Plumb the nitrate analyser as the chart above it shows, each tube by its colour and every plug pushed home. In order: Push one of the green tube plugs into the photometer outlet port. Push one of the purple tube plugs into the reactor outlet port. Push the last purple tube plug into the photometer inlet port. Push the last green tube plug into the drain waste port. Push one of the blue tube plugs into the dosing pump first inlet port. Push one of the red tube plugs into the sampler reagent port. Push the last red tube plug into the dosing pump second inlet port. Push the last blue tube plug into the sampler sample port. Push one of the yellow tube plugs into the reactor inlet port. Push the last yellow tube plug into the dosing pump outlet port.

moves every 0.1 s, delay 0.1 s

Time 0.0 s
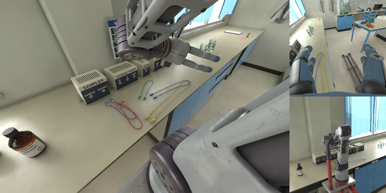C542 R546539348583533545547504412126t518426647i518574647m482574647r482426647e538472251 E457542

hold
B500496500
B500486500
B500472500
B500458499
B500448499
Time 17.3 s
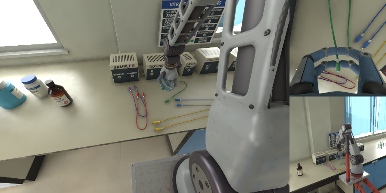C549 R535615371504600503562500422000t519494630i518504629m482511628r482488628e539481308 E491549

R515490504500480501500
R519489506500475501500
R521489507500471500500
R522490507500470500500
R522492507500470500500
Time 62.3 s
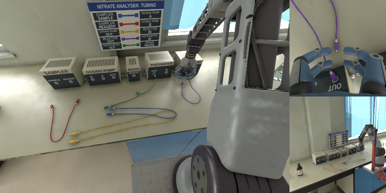C549 R569620399499600495402500520026t519479630i518521630m482521630r482479630e557499330 E491549

hold
R500505494500500501500t500503500i500499500m500499500r500501500
R499511488500499503500i500498499m500498499r500502499
R499516483501499504500t500508497i500490496m500490496r500510496
R499518483501499504500t500501500i500498500m500498500r500502500
R499517486501499503500t500503498i500495498m500495498r500505498
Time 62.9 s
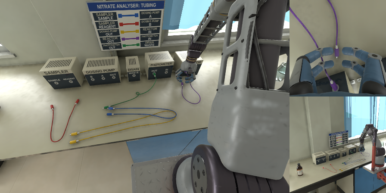C549 R568625393494600496402495519015t519485629i518515628m482515628r482485628e558499330 E491549

R499517490500500503500t500497501i500503502m500503502r500497502
R500515493500500502500t500498501m500502502
R500514497t500499502i500501502m500501502r500499502
R499511499t500504501i500496501m500496501r500504501
R499510500t500506500
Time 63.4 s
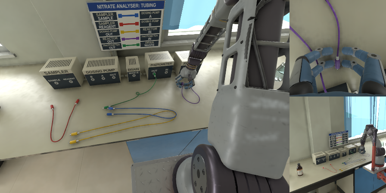C549 R568633390491600496402492518016t519484631i518516630m482516631r482484630e560501332 E491549

R500506500t500505500i500495500m500495500r500505500
R500504500t500504500i500495500m500499500r500501501
Ri500495500r500498502
Rt500503500i500495500
Rt500504500i500495500
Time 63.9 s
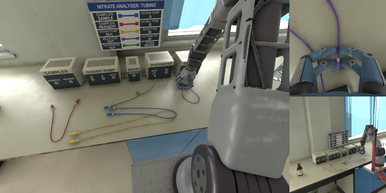C549 R568634391492600497402492518003t519490631i518509631m482514630r482487629e560502332 E491549

Rt500504500i500495500r500498502
Rt500504500i500494500
Rt500505499i500494499
Rt500505496i500491494m500493496r500505498
Rt500515488i500477481m500478485r500520488
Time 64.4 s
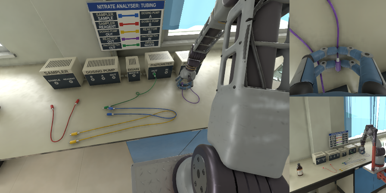C549 R568634391492600497402492518000t519493632i518507632m482513630r482487629e560502332 E491549

Rt500523479i500467467m500468473r500530476
Rt500525477i500465463m500467470r500533473
Rm500467471r500532474
Rm500468472
R499498500
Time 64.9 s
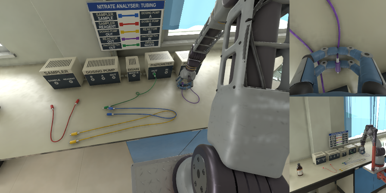C549 R568634391492600496402493518000t519494630i518507631m482511628r482488627e560502332 E491549

R499494500
R500487499500500499500
R501481499500500498500
R501473497499500497500
R501467496499500496500
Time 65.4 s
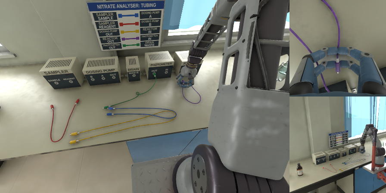C549 R568626390494600496402495518000t519494630i518507631m482511628r482488627e558497328 E491549

R501467494499500496500
R501473493499500497500
R501485496499500498500
hold
hold
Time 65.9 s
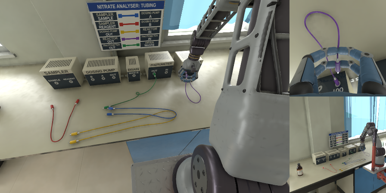C549 R569615387499600495402500518000t519494630i518507631m482511628r482488627e556491322 E491549

hold
R499500500
hold
R494500501500498500500
R485502502500493500500
R471504503501488500500
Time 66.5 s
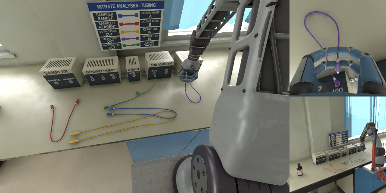C549 R567615388499600495401500516000t519494630i518507631m482511628r482488627e555491322 E491549

R459505505501483500500
R455507509500481500500
R459511515500484500500
R470512519500489501500
R483511521500494501500
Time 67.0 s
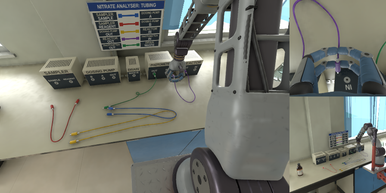C549 R547619393501600495401500488000t519494630i518507631m482511628r482488627e544495327 E491549

R494509516
R498505508
Ri500465464
hold
hold
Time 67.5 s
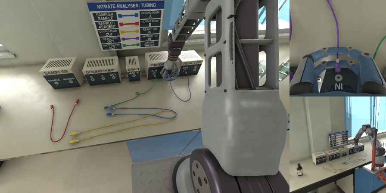C549 R544622398500600495401500485000t519494630i518506631m482511628r482488627e543498331 E491549

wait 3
R499500503499500500500
R498501507498500499500
R498501509
R499500508
R499500507
